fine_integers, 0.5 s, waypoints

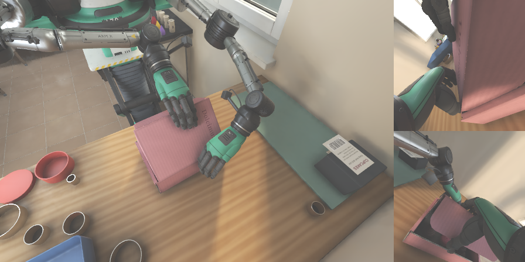R 485 72 1003, 28 0 -96, 96 4 28, 89, tips 15 -6 124, 21 98 126, 4 98 125, -13 96 121, -27 94 107. L 618 95 900, 10 -17 -98, -10 98 -18, 53, tips 15 -13 124, 21 -81 126, 4 -81 126, -13 -82 121, -28 -83 109. Base. Camera 807 -61 1397, -52 28 -81, 48 88 0
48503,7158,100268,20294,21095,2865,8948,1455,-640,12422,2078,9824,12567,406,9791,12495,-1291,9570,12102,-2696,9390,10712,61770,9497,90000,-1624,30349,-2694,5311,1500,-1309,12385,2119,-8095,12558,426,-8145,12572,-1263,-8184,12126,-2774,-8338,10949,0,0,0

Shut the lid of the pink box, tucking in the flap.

48969,7166,99312,20230,20991,3029,7649,1563,-404,12514,2082,9855,12642,408,9692,12582,-1284,9432,12135,-2717,9416,10690,61790,9527,89788,-1635,30348,-2696,5393,1595,-1234,12461,2099,-8140,12585,429,-8138,12576,-1260,-8187,12122,-2771,-8351,10947,15,-1,0
